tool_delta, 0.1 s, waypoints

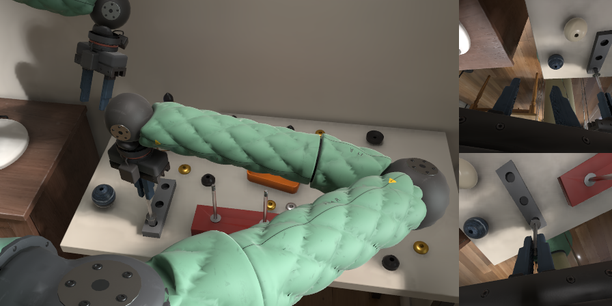R -194 782 656, 0 100 0, 90 0 -43, 7. L -324 700 859, -27 87 -42, 84 0 -54, 49. Base. Camera 913, -2 71 70, 100 2 0

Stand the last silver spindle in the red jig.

R500500475500500500493 L512521505500500500500 B500500500
